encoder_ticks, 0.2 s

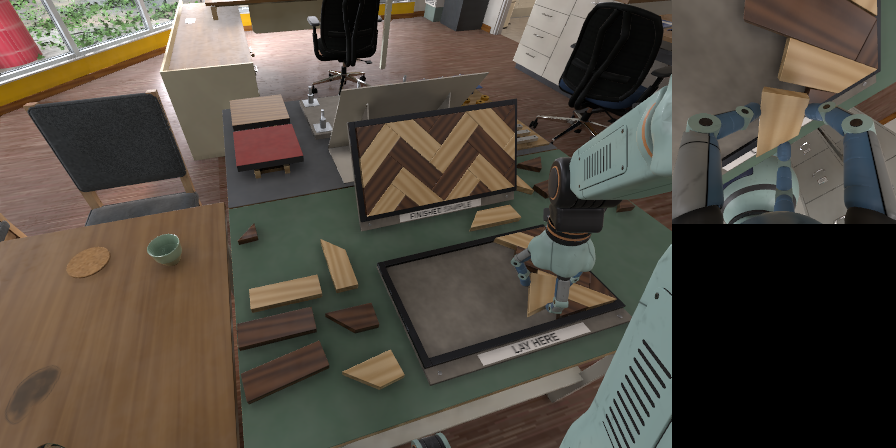R joints 39 9 118 -10 45 119, 260 -293 75, -15 -19 -97, -85 -48 22, 56, tips 0 -37 146, 30 18 147, -31 18 147. Torso joints 171. Base. Camera 57 188 601, 66 -19 -72, -27 -96 0
2489,2149,3396,1934,2557,3400,56,0,-37,146,30,18,147,-31,18,147,171,0,0,2048

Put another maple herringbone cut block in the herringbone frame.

2505,2165,3394,1921,2553,3452,41,0,-32,145,27,13,146,-27,16,145,171,0,0,2048
